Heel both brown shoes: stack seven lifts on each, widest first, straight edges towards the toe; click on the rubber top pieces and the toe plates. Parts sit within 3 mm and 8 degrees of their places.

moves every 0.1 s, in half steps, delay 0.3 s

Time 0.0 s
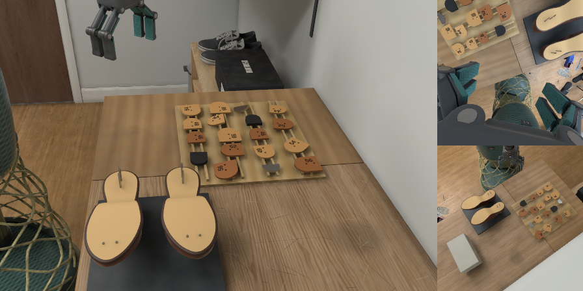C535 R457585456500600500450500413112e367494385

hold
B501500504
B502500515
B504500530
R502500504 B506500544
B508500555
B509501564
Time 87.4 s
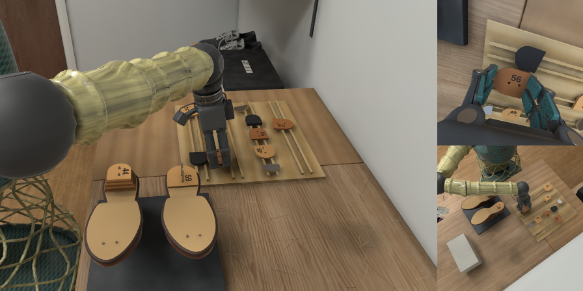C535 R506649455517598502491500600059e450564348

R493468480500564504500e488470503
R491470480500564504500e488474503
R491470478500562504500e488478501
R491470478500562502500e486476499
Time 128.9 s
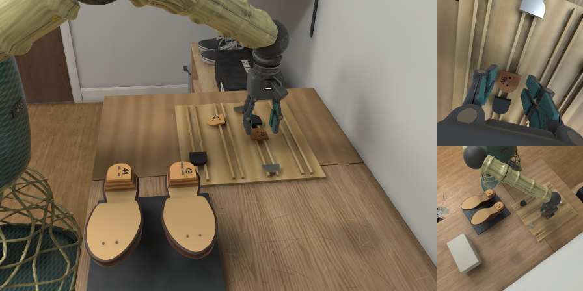C535 R534648485500600500401500485057e459535409

R500508502
R500516504
R500522504
R498524504
R498520502
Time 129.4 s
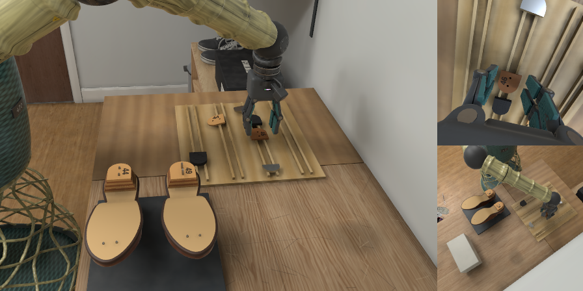C535 R534649486500600500401500485057e459535409

R500512502e506508498
R500504500e504506496
hold
R498500500500500500478
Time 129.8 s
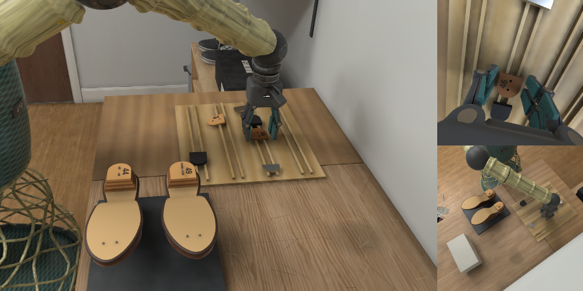C535 R534654486500600500401500485057e461538411

hold
hold
hold
hold
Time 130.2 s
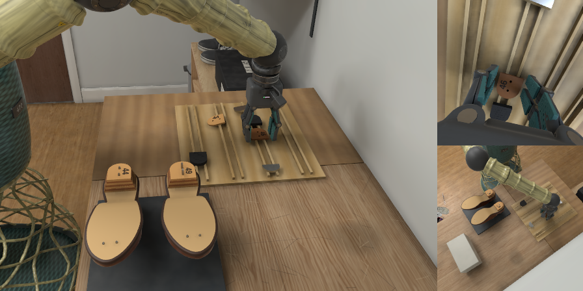C535 R534654486500600500401500485049e461538410

hold
R500492502
R500480500
R496466490
R487454479e479472473
R474450457e470464451
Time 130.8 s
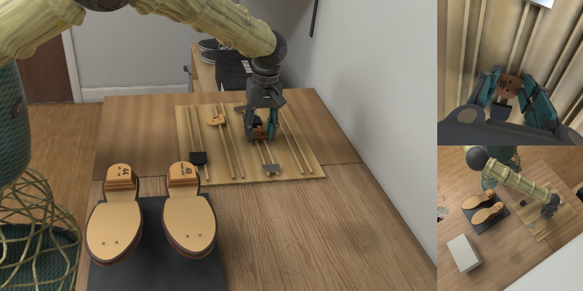C535 R534653486500600500401500485046e461538410

R463452436e461458436
R454454420e453456426
R450454414e446456420
R448454414e444460418
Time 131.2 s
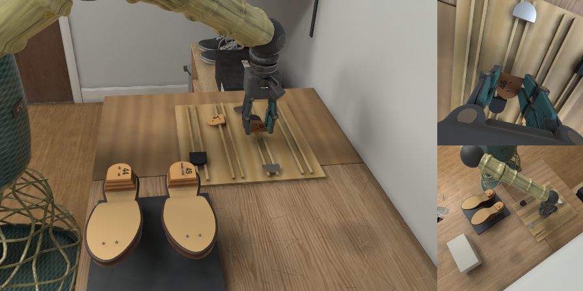C535 R530645481500600500401500485045e456531404

R448454412e440464419
R448454412e436470419
R448454412e434474421
R450456412e432476421
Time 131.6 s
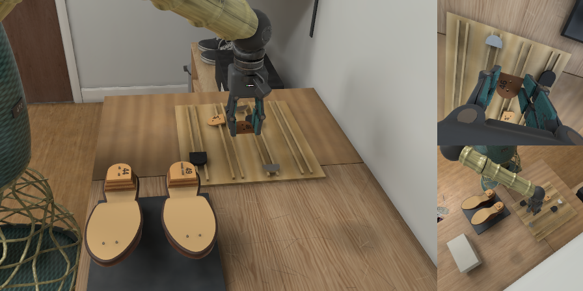C535 R520634463501600501401501485045e444522387

R450458412e430482421
R448468412e430490423
R450478414e433496427
R454488422e439502435
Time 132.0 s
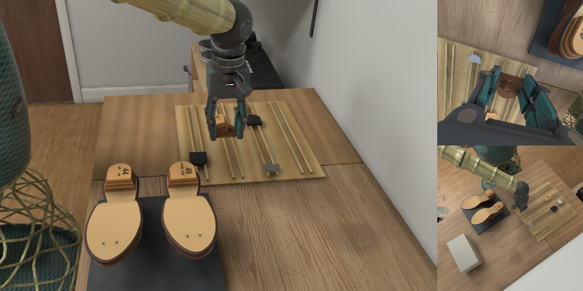C535 R507623442501600501401501485045e425515365

R459496430e447506442
R465500442e456508452
R472502449e464508460
R476506461e473508469
